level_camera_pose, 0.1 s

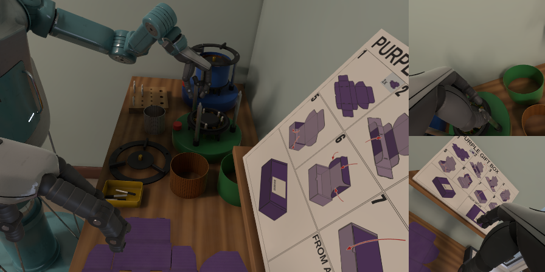R -113 265 161, 29 96 -3, 95 -29 -11, 96, tips 15 -12 123, 21 106 124, 4 106 125. L 22 442 735, 4 97 -24, -94 -5 -34, 8, tips 15 -31 124, 16 -63 125, 6 -43 74. Base. Camera 710, 6 63 77, 100 -10 0
R472566290529596497595471489096t500500500i500500500m500500500 L505611434504597476406495466008t500500500i500500500m500500500 B500500500

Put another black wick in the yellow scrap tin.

L513610440511596476413497451008
